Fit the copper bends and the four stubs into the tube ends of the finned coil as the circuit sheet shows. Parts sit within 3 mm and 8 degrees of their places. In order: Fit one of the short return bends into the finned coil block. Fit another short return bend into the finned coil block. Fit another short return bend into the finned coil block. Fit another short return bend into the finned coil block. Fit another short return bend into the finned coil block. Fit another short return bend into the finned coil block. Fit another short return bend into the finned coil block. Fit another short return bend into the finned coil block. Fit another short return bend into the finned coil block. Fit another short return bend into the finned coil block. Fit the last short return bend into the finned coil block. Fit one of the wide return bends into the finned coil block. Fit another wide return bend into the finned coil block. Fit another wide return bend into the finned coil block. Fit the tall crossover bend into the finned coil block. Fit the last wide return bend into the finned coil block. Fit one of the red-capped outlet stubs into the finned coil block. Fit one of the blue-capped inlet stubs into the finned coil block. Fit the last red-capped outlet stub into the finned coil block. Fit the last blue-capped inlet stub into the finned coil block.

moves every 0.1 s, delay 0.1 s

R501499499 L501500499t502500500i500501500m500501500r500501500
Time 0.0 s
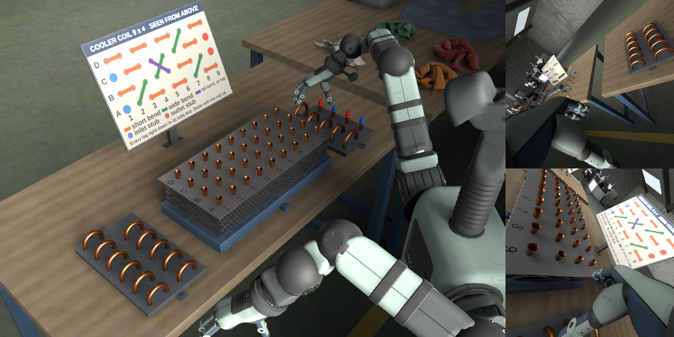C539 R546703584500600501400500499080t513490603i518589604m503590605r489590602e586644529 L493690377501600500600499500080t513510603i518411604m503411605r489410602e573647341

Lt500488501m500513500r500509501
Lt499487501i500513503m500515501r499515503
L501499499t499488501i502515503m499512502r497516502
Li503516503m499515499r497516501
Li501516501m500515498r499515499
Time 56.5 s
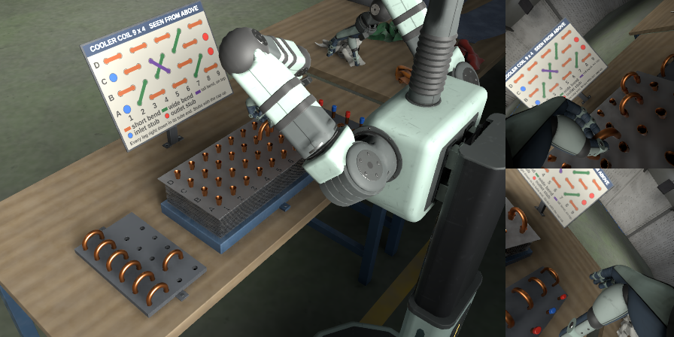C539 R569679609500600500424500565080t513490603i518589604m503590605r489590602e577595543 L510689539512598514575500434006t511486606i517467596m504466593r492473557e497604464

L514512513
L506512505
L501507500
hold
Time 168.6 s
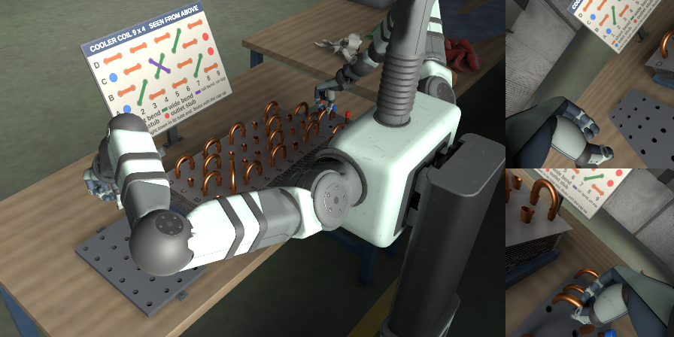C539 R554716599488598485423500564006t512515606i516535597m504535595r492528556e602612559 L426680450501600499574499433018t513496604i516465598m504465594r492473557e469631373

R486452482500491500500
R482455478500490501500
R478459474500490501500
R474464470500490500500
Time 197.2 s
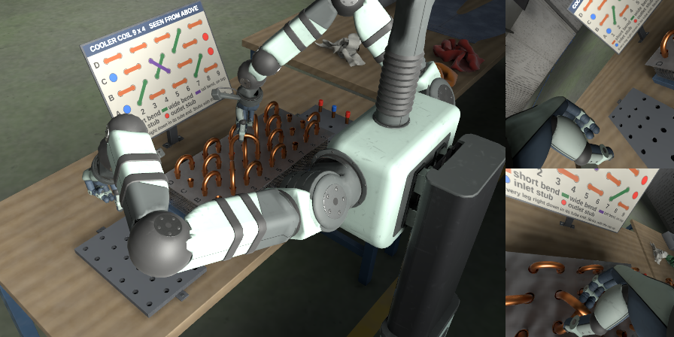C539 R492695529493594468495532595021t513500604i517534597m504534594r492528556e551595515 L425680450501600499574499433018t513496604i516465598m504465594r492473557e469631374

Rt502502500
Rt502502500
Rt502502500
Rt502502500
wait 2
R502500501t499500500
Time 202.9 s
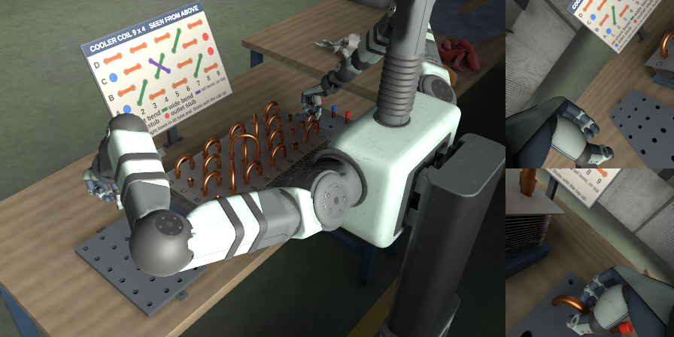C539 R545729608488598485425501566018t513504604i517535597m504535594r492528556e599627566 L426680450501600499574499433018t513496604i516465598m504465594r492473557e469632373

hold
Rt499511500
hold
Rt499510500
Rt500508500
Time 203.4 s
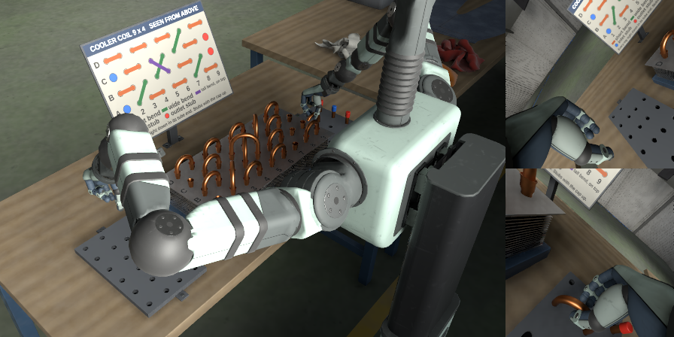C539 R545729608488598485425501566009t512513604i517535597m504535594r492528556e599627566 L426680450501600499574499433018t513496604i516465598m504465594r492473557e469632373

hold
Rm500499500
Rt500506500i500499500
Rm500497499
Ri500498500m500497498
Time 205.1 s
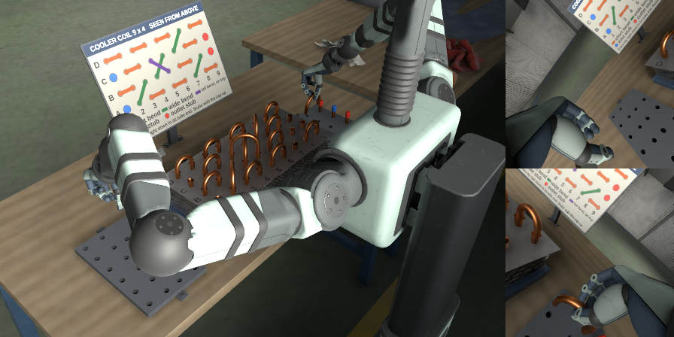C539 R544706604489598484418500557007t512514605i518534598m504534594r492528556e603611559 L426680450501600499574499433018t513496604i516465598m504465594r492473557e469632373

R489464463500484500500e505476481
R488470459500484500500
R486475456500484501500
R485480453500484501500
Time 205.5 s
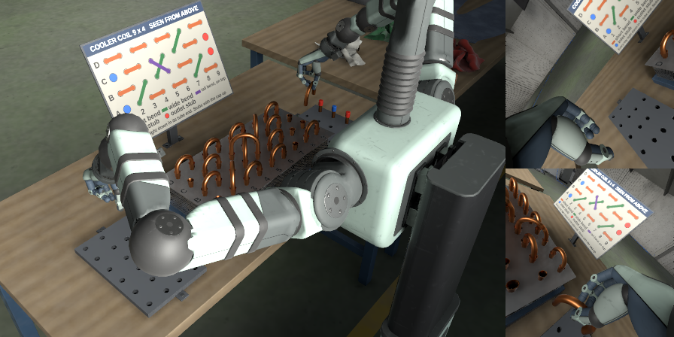C539 R539690589493598483407500537007t512514605i518534598m504534594r492528556e606600550 L426680450501600499574499433018t513496604i516465598m504465594r492473557e469631373

R485484451500484500500
R485489450500484500500
R485494449500485500500
R485498449500486501500
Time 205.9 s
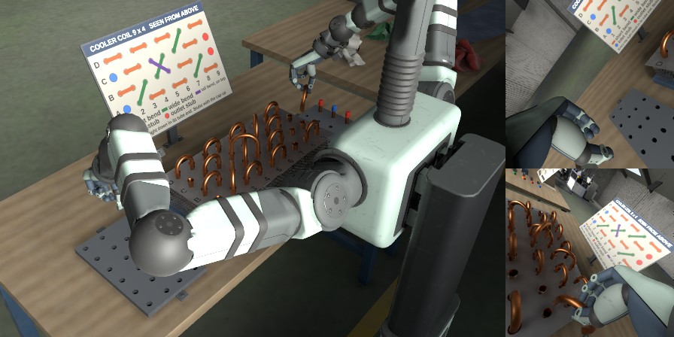C539 R533684569497598482401500515007t512514605i518534598m504534594r492528556e604593543 L425680450501600499574499433018t513496604i516465598m504465594r492473557e469631374

R486503451500488501500
R489509460500491500500
R492514470499494500500
R496516483499496500500
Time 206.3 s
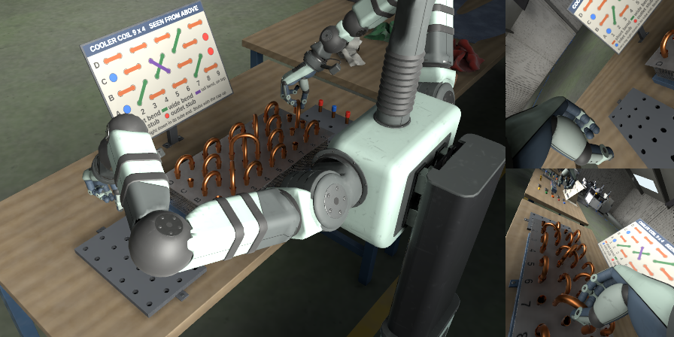C539 R527685548500598482400499497007t512514605i518534598m504534594r492528556e598590539 L425680450501600499574499433018t513496604i516465598m504465594r492473557e469631374

R500515494
R502509499
R502503500
hold
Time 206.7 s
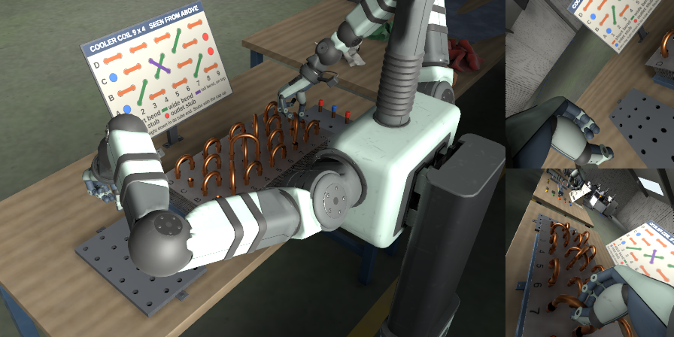C539 R526691544501598481400500493007t512514605i518534598m504534594r492528556e594592542 L425680450501600499574498433018t513496604i516465598m504465594r492473557e469631374

hold
R500502501498499497500
R499505502496498494500
R499506502
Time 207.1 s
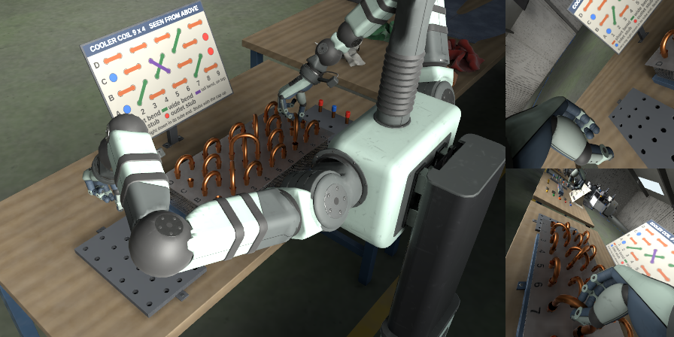C539 R526692544502598480400501493007t512514605i518534598m504534594r492528556e593592542 L426680450501600499574499433018t513496604i516465598m504465594r492473557e469631373

R500505501
R502505500500500500500
R502506499
R502507499
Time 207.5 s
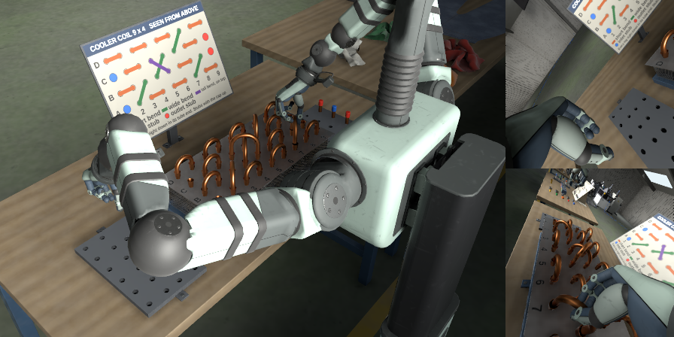C539 R525694545507597478400505492007t512514605i518534598m504534594r492528556e590594544 L425680450501600499574498433018t513496604i516465598m504465594r492473557e469631373

R501507500
R500505500500500498500
R499501500500500497500
hold
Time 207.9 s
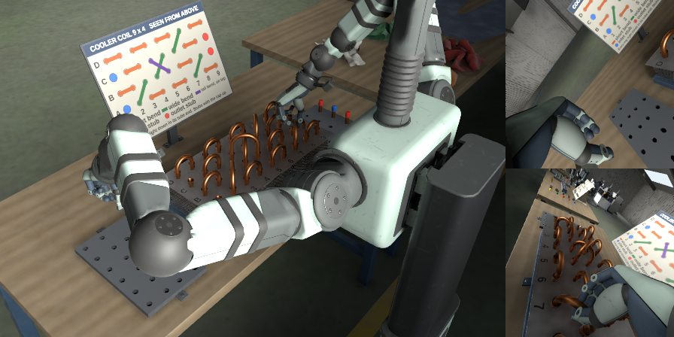C539 R525697544508597477401506492007t512514605i518534598m504534594r492528556e588595545 L425680450501600499574499433018t513496604i516465598m504465594r492473557e469631373

hold
hold
hold
hold
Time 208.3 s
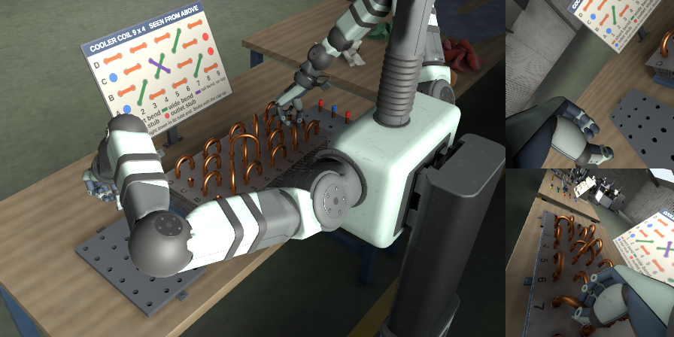C539 R525697544509597477401508492007t512514605i518534598m504534594r492528556e588595544 L425680450501600499574499433018t513496604i516465598m504465594r492473557e469631373

hold
R502500500
R502500501
hold
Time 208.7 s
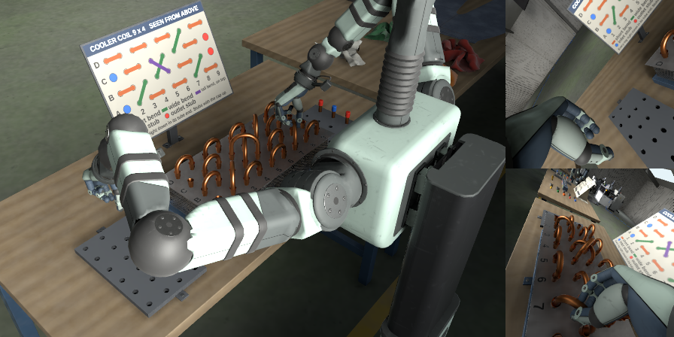C539 R525697544509597478401508492007t512514605i518534598m504534594r492528556e588595544 L425680450501600499574499433018t513496604i516465598m504465594r492473557e469631373

hold
hold
Rt501486499i501502500m500501499
Rt504485499
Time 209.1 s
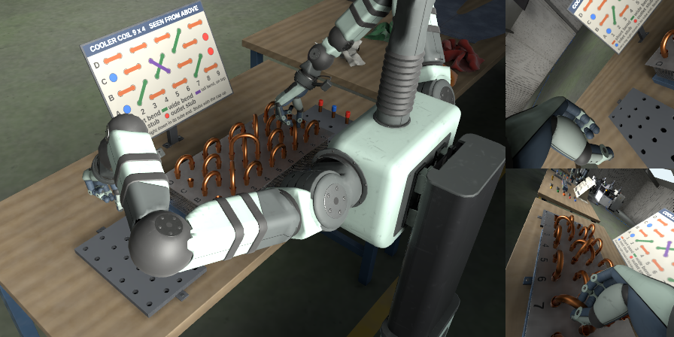C539 R525697545509597477401508492007t512514605i518534598m504534594r492528556e588595545 L425680450501600499574499433018t513496604i516465598m504465594r492473557e469631373

Rt504485499
Rt501491499m500500501
Rt498497500i499499500
Rt497499500
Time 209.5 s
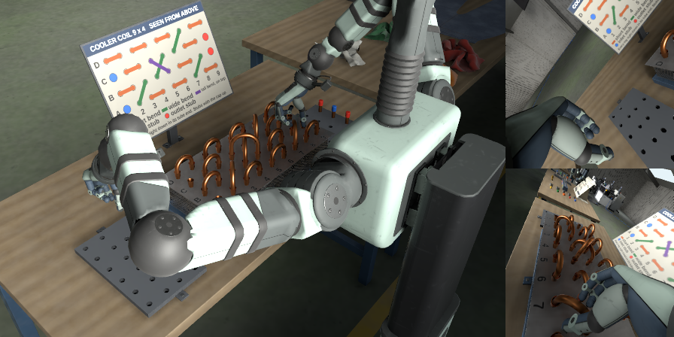C539 R525697545509597477401508492024t515498605i519536598m504535594r492528556e588595545 L425680450501600499574499433018t513496604i516465598m504465594r492473557e469631373

hold
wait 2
R501492500
R502484500
R504483505
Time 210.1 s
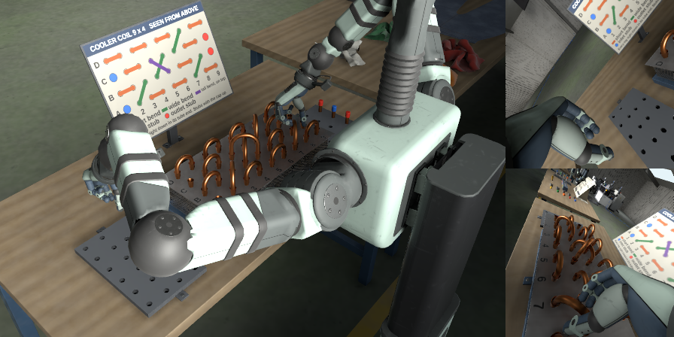C539 R525696545509597477401508492024t512498605i518535598m504535594r492528556e588594544 L425680450501600499574499433018t513496604i516465598m504465594r492473557e469631373

R506488513500501499500
R510496528501504499500
R515503541502507499500
R518509548503510499500
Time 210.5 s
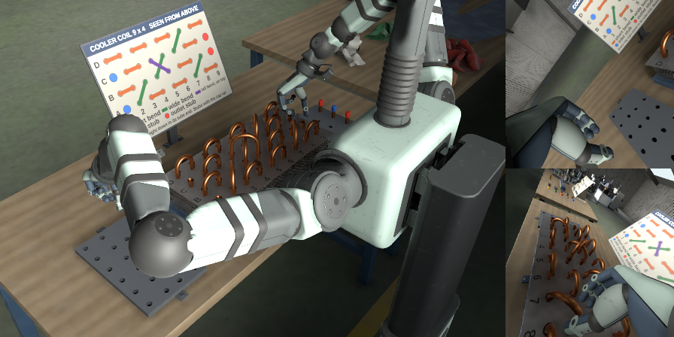C539 R527691551510597478401509494024t512498605i518534598m504535594r492528556e592593543 L425680450501600499574499433018t513496604i516465598m504465594r492473557e469631373

R519512550503512499500
R519514551504514498500
R519515550504515498500
R518516549504515498500
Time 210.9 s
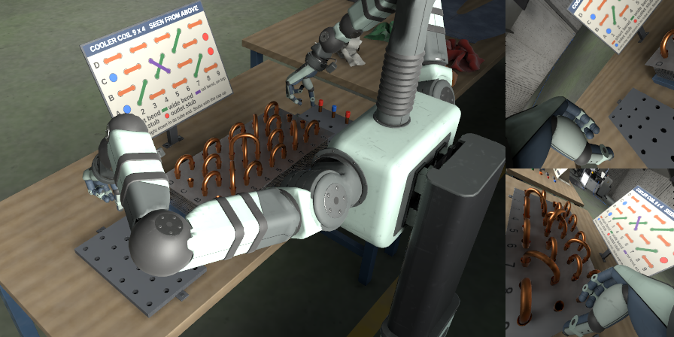C539 R534696572508598481401510512024t512498605i518534598m504535594r492528556e595597548 L425680450501600499574499433018t513496604i516465598m504465594r492473557e469631373

R518517549504515498500
R518518549505516498500
R518520549505516498500
R518521548504516498500
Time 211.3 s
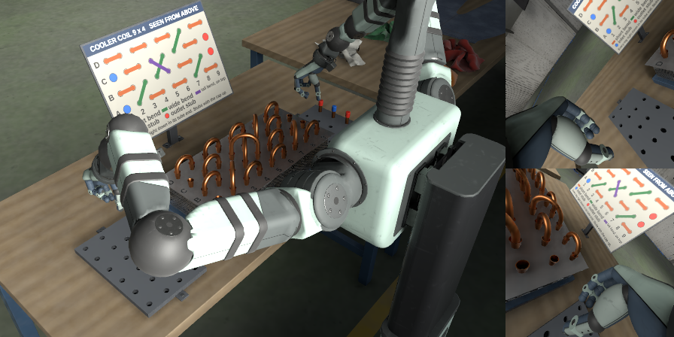C539 R541703594507599485407512534024t512498605i518534598m504535594r492528556e595605555 L425680450501600499574499433018t513496604i516465598m504465594r492473557e469631373

R518521548504515498500
R518522547505514498500
R517523546504513498500
R516524544503511498500
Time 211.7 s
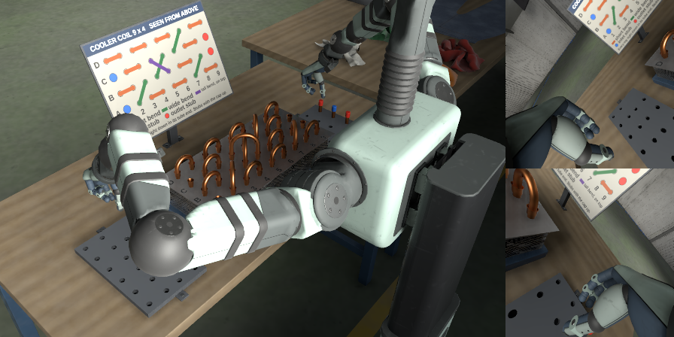C539 R548713615507599489417512555024t512498605i518534598m504535594r492528556e593616561 L425680450501600499574499433018t513496604i516465598m504465594r492473557e469631373

R514524539503509498500
R510522526503505499500
R505517512502502500500
R502509503
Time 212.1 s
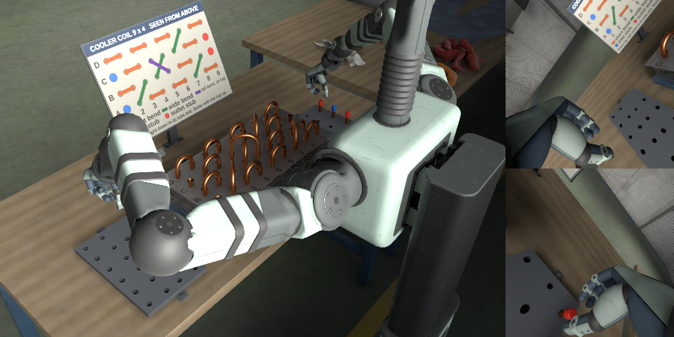C539 R553723631508599491425512565024t512498605i518534598m504535594r492528556e591630567 L425680451501600499574499433018t513496604i516465598m504465594r492473557e469632373

hold
hold
hold
hold
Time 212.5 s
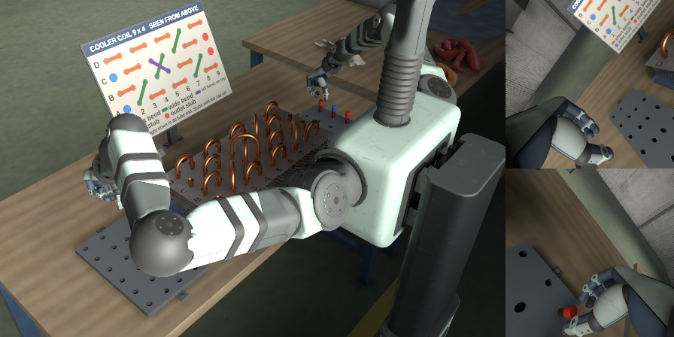C539 R553726632508599492425511566024t512498605i518534598m504535594r492528556e591633568 L426680450501600499574499433018t513496604i516465598m504465594r492473557e469632373

hold
hold
R500498498
hold
hold
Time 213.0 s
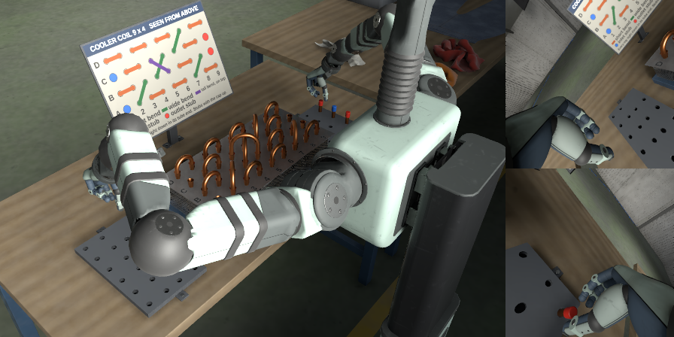C539 R553725632508599492425511566024t512498605i518534598m504535594r492528556e591633568 L426680450501600499574499433018t513496604i516465598m504465594r492473557e469632373

hold
R501506498
R502511498
R503512498
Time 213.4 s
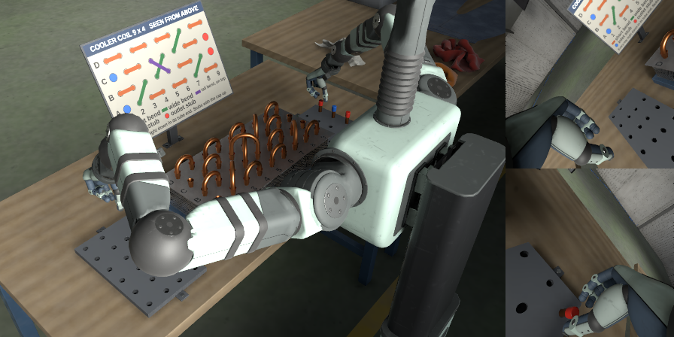C539 R553727632508599492425511566024t512498605i518534598m504535594r492528556e591633568 L426680450501600499574499433018t513496604i516465598m504465594r492473557e469631373

R502511499
R502508498
R503505497
hold
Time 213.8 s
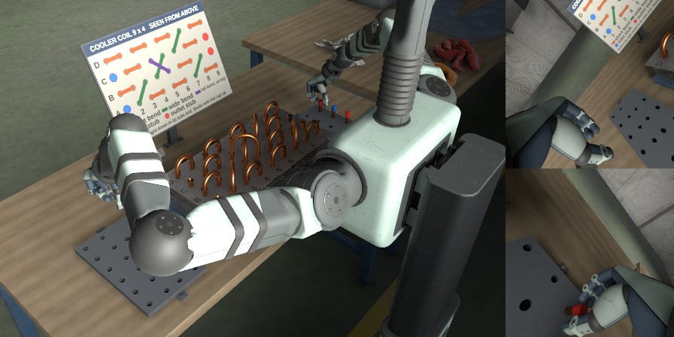C539 R554732631508599492425511566024t512498605i518534598m504535594r492528556e590637568 L426680451501600499574499433018t513496604i516465598m504465594r492473557e469632373

hold
hold
Rt500514501
Rt500516501
Rt500515500
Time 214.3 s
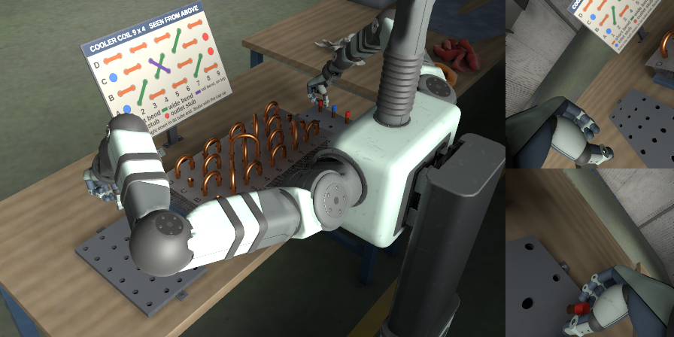C539 R554732631508599492425511566022t512500605i518534598m504535594r492528556e591637568 L426680450501600499574499433018t513496604i516465598m504465594r492473557e469632373

Rt500509499
Rt500508499
R500500499t500511499i500500499m500499499
Rt500512499m500498498
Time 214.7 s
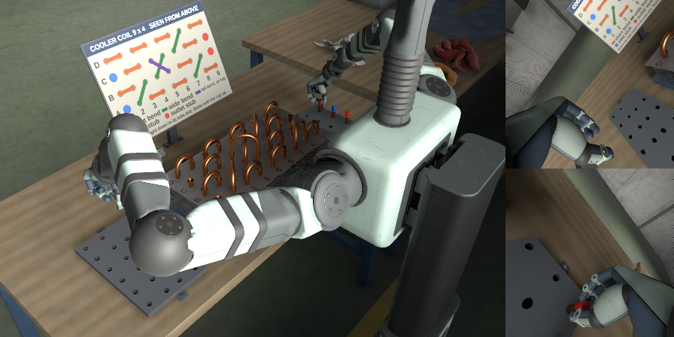C539 R554732631508599492425511566010t512512605i518535598m504536595r492528556e591637568 L426680450501600499574499433018t513496604i516465598m504465594r492473557e469632373

Rt499512499m500496497
Ri499498499
Rt498511499i498497498
hold
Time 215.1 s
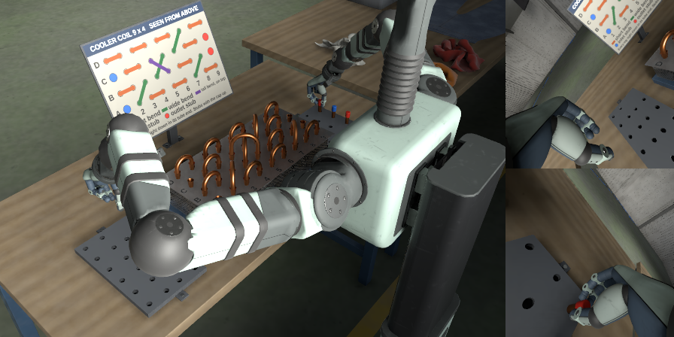C539 R554732631508599492425511566010t512514605i518536598m504536595r492528556e591637568 L426680450501600499574499433018t513496604i516465598m504465594r492473557e469631373

hold
R501494500
R501488499t501504499i500499500m500498498
R499481497500500500500t502506499i500498500m500497498
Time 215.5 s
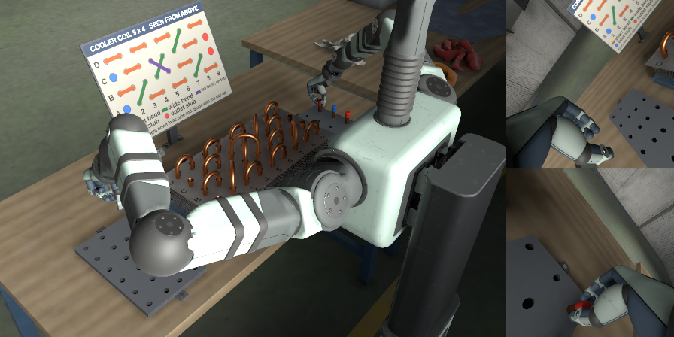C539 R554732631508599492425511566010t511513606i516535597m504536595r492528556e591636568 L426680450501600499574499433018t513496604i516465598m504465594r492473557e469631373

R497475492t503507499m500496497
R491470482t502510499i501497499
R486467473m500496497e501463488
R482466466t499510499i500497498
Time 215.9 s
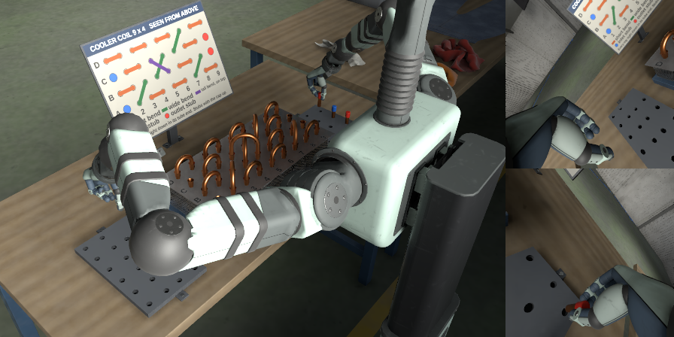C539 R552722628508599492425511566010t514513605i516535598m504535594r492528556e591626566 L426680451501600499574499433018t513496604i516465598m504465594r492473557e469632373

R480467462499500500500
R480470461
R479472461
R478473460
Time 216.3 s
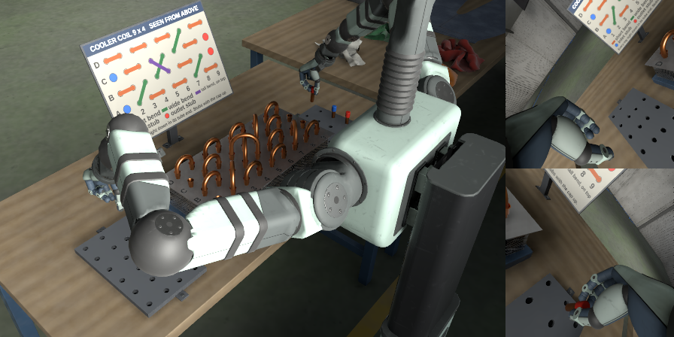C539 R544708613508599492426511566009t514513605i518534597m504535594r492528556e591610558 L426680450501600499574499433018t513496604i516465598m504465594r492473557e469631373

R478474459
R478476458
R478478458
R477481458
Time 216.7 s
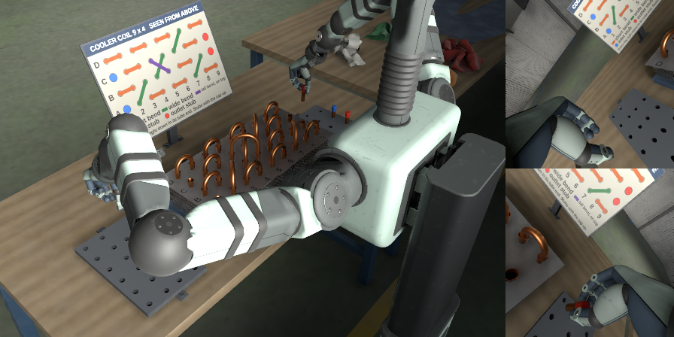C539 R535698595508599492426512566009t513513605i518534597m504535594r492528556e588598548 L425680450501600499574499433018t513496604i516465598m504465594r492473557e469631373

R478485459
R482492466499500500500
R488498475
R493504486
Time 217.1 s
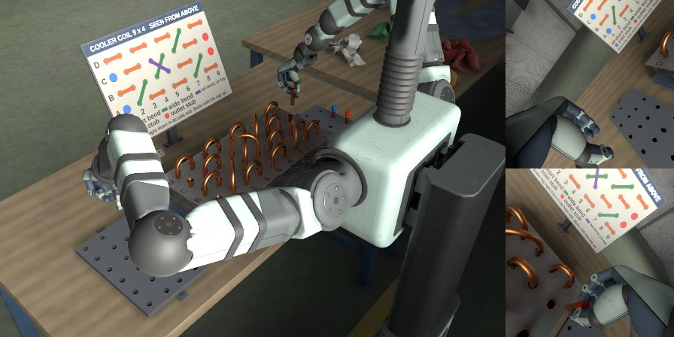C539 R526692578509599492426512566009t513513605i518534597m504535594r492528556e583591539 L425680450501600499574499433018t513496604i516465598m504465594r492473557e469631373

R498509494
hold
hold
R502500500
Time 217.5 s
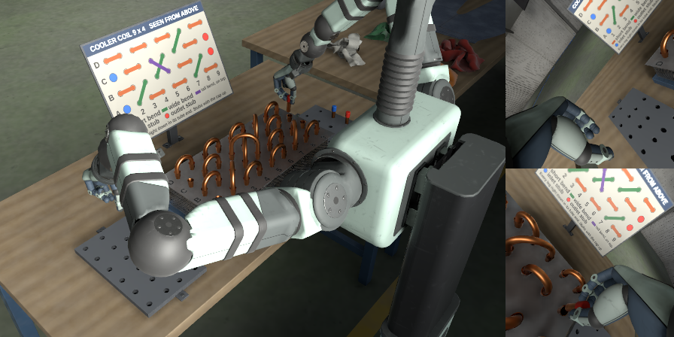C539 R523694574509599491426512566009t513513605i518534597m504535594r492528556e581591538 L425680450501600499574499433018t513496604i516465598m504465594r492473557e469631373

hold
hold
R503504501498500498500
R504508501497499497500
